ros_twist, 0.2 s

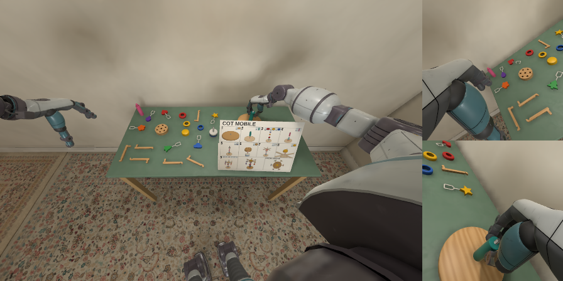R 723 -544 99, 0 1 -100, 94 34 1, 16, tips 21 40 153, 34 80 155, 9 73 153. L 660 332 359, 1 0 -100, -92 39 0, 119, tips 22 14 152, 30 -130 154, 6 -130 154. Base. Head -20 54. Camera 145 -25 776, 55 -20 -81, -34 -94 0

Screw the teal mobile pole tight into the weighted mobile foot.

right_twist: {linear: {x: 0.001, y: 0.003, z: 0.005}, angular: {x: 0.00, y: 0.01, z: -0.36}}
right_gripper: {position: 0.001}
right_thumb: {thumb_x: 0.005, thumb_y: 0.025, thumb_z: -0.012}
right_index: {index_x: 0.000, index_y: -0.013, index_z: -0.005}
right_middle: {middle_x: -0.002, middle_y: -0.010, middle_z: -0.008}
left_twist: {linear: {x: 0.000, y: 0.000, z: 0.000}, angular: {x: 0.00, y: 0.00, z: 0.00}}
left_gripper: {position: 0.119}
left_thumb: {thumb_x: 0.000, thumb_y: 0.000, thumb_z: 0.000}
left_index: {index_x: 0.000, index_y: 0.000, index_z: 0.000}
left_middle: {middle_x: 0.000, middle_y: 0.000, middle_z: 0.000}
cmd_vel: {linear: {x: 0.000, y: 0.000}, angular: {z: 0.00}}
head: {pan: 0.00, tilt: 0.00}
